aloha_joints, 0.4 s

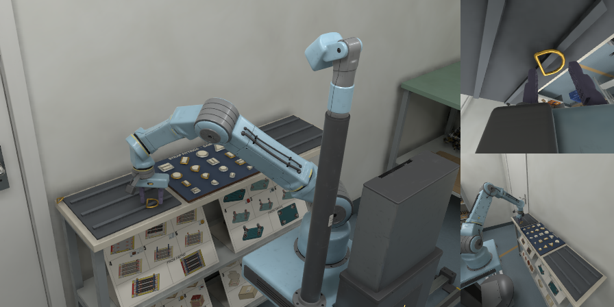R joints -55 48 -34 89 17 66 34, 525 328 877, -6 4 -100, -69 -73 1, 46. Torso joints 478. Base. Camera -662 1002 1847, 65 -56 -51, -64 -77 3
[-0.952, 0.839, -0.595, 1.546, 0.298, 1.148, 0.585, 0.63, 0.478, 0.000, 0.000, 0.000]

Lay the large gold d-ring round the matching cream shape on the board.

[-0.952, 0.847, -0.590, 1.559, 0.316, 1.119, 0.588, 0.63, 0.478, 0.000, 0.000, 0.000]
